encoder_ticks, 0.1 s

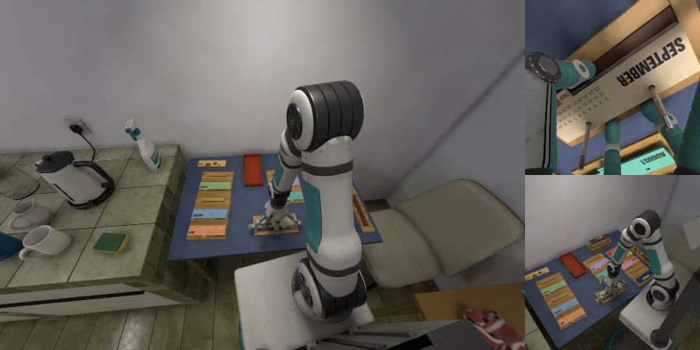R joints -2 26 140 3 14 9, 384 14 32, -1 1 -100, 99 -17 -1, 64, tips 0 -40 147, 111 -36 131, 24 32 147, -24 32 147, -112 -36 129. Torso joints 702. Base. Camera 16 168 844, 62 -16 -77, -24 -97 0
2028,2349,3641,2083,2206,2146,64,0,-40,147,111,-36,131,24,32,147,-24,32,147,-112,-36,129,702,0,0,2048

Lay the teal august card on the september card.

2028,2326,3646,2079,2224,2150,64,0,-40,147,112,-36,129,23,32,147,-24,33,147,-113,-36,129,703,0,0,2048
